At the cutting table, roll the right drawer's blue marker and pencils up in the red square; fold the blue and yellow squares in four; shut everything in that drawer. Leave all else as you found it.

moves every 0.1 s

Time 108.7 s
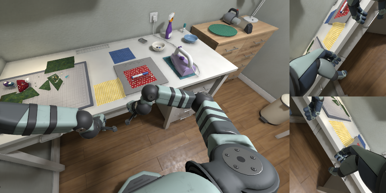C552 R480651335500600500443500582032t512517604i518561606m503562605r489562602e558602319 L443651317500600500525500403032t513483604i518438605m504438605r490438602e411549274 E478552

R500478499e499479500 L500479499e500480501
R500480499e500480500 L500480499e500481501
R500482498e500482499 L500482499e500483501
R500488498e502487498 L500488499e500489502
hold
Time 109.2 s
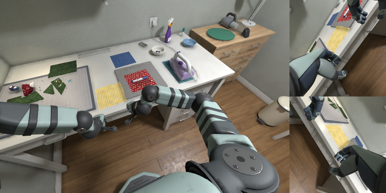C552 R479652335500600500443500582032t512517604i518561606m503562605r489562602e558603319 L443652317500600500525500403032t513483604i518438605m504438605r490438602e411551274 E478552

hold
hold
hold
hold
B501499500
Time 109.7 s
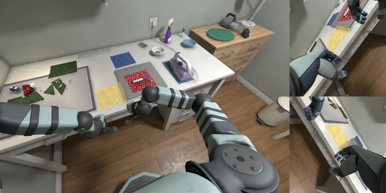C552 R479652335500600500443500582032t512517604i518561606m503562605r489562602e558604318 L443653317500600500525500403032t513483604i518438605m504438605r490438602e411551274 E478552

B506493500
B513485500
B521477500
B529470500
B535463500
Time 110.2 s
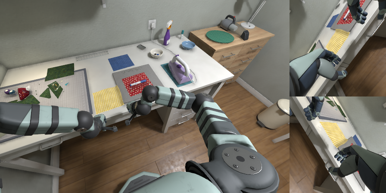C552 R480652336500600500443500582032t512517604i518561606m503562605r489562602e560604323 L443653318500600500525500403032t513483604i518438605m504438605r490438602e413552279 E478552

B539458500
B542454500
B544452500
B546451500
B546450500
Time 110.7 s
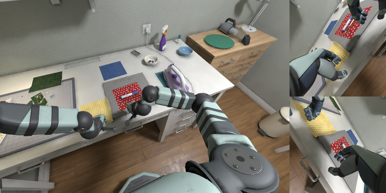C552 R479652335500600500443500582032t512517604i518561606m503562605r489562602e558604319 L443653318500600500525500403032t513483604i518438605m504438605r490438602e411551275 E478552

B544453500
B541455500
B537460500
B532466500
B526473500
